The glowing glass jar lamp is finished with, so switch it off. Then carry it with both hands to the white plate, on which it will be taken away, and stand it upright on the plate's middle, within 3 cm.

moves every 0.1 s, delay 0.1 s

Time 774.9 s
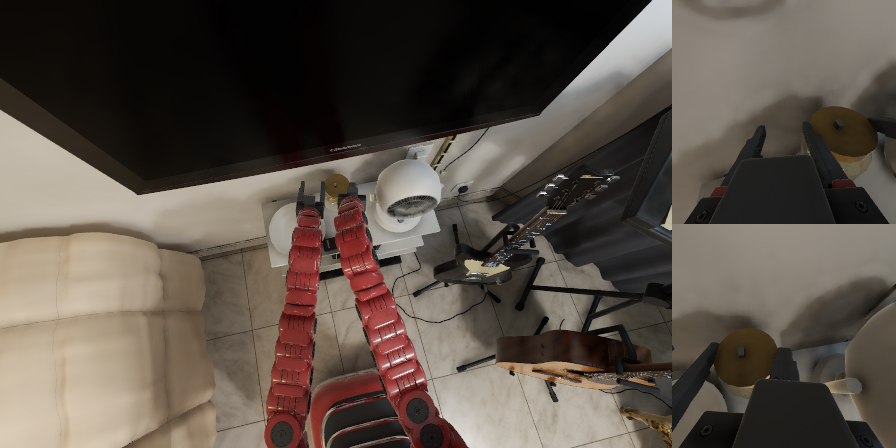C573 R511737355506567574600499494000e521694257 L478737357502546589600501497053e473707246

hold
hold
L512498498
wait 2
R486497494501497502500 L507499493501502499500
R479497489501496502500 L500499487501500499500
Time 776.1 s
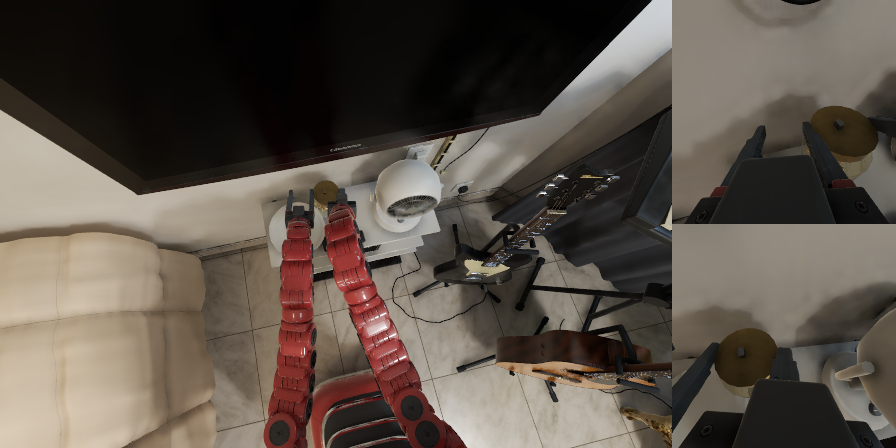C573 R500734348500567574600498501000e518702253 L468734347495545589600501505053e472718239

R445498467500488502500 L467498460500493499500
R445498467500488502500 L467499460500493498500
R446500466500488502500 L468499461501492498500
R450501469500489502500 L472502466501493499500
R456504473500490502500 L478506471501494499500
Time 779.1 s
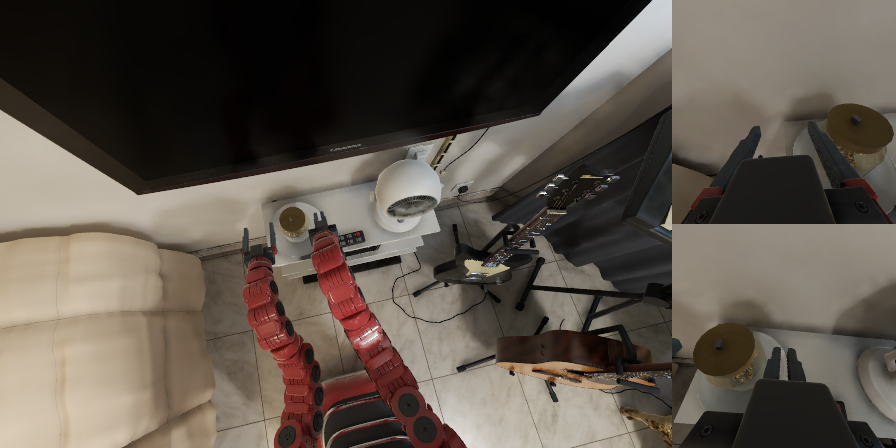C573 R484738330484567572598500522016e515718243 L436738319481545587598500522076e469736225

R520462466500500500540 L506464462
R517469471500500500540 L505470468
R511481481499500500528 L504481479e508490498
L502490489
hold
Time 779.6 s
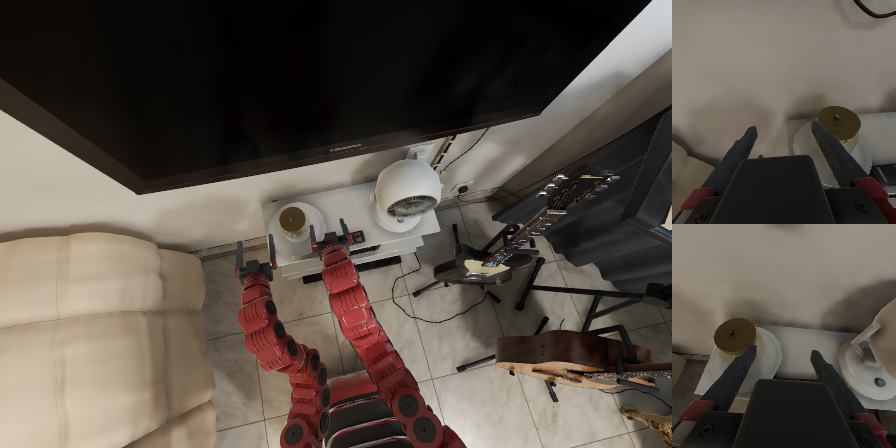C573 R490727318483567573598500522080e517717239 L438726307481545587598500522080e473731222

hold
hold
R501498499
hold
hold
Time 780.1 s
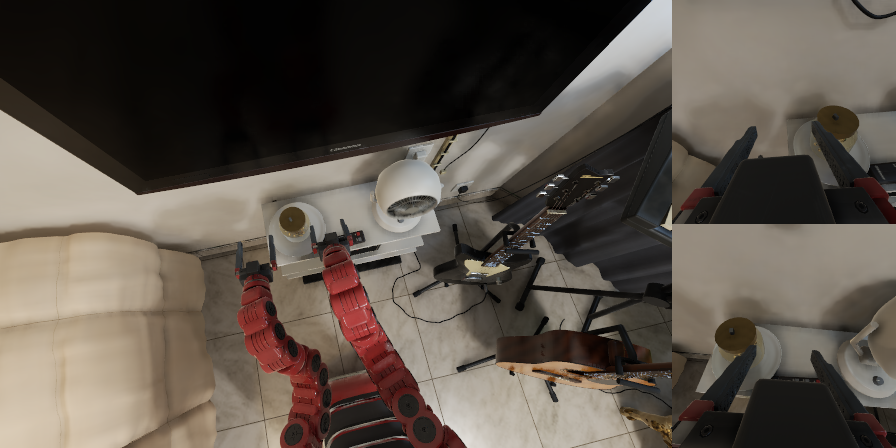C573 R490726318484567572598500522080e517716239 L438726306481545587598500522080e474730222

hold
hold
hold
hold
hold
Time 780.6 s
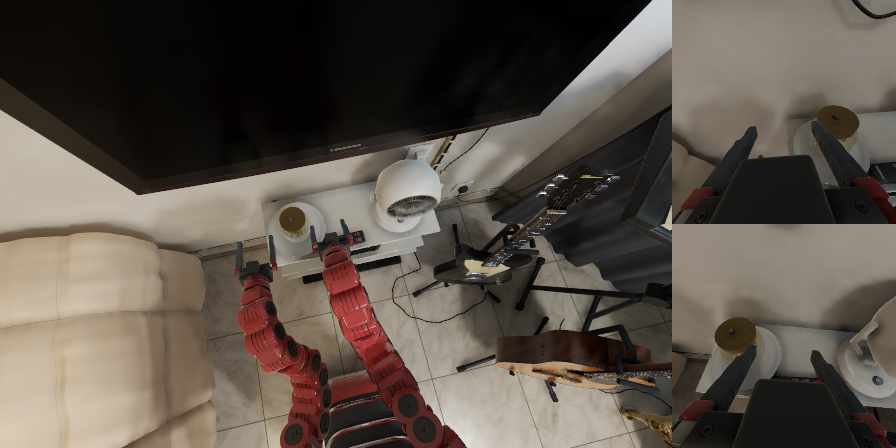C573 R490726318484567572598500522080e517716239 L438726306481545587598500522080e474730222

done
